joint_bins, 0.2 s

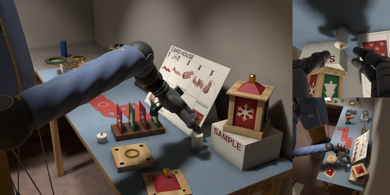R joints 77 22 -78 100 -63 -35 29, 874 147 104, 53 38 -76, -57 82 1, 51, tips 0 -37 176, 15 36 178, -15 36 178. Torso joints 609. Base. Camera 1140 -863 644, -37 84 -39, 92 40 -1

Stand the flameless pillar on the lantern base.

128 128 128 128 129 127 127 86 128 128 128 128 128 128 128 128 128 128 128 128 128
